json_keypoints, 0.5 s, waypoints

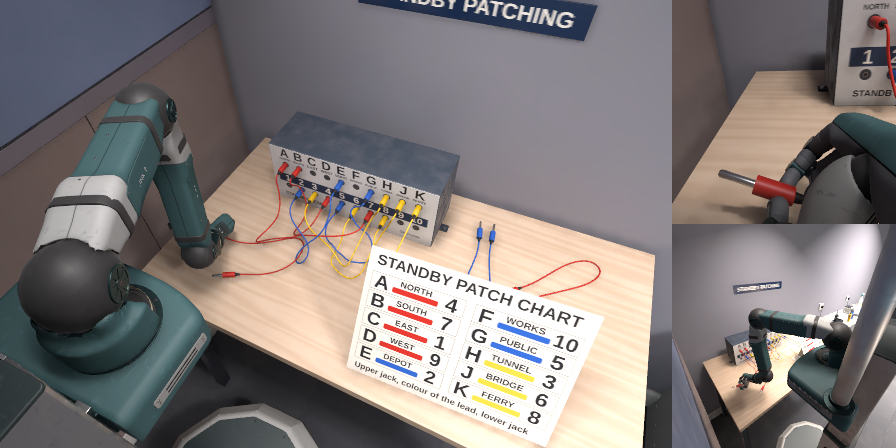R 490 249 29, 19 66 -73, 96 -29 -1, 2, tips 19 34 106, 19 57 107, 6 45 63. Base. Camera -69 -433 963, 58 30 -76, 42 -91 -5
{"arm": {"points": [466.9, 169.7, 116.5, 479.1, 252.0, 29.3, 500.6, 245.5, 29.1], "thumb": [18.6, 33.7, 106.0], "index": [18.5, 57.0, 107.0], "middle": [6.2, 45.3, 63.0]}, "base": [0.0, 0.0, 0.000]}

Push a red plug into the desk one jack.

{"arm": {"points": [490.4, 154.5, 124.5, 510.8, 252.3, 57.2, 525.9, 241.4, 49.0], "thumb": [19.1, 45.7, 100.3], "index": [20.7, 45.6, 101.1], "middle": [6.2, 45.5, 61.8]}, "base": [0.2, 0.0, 0.000]}
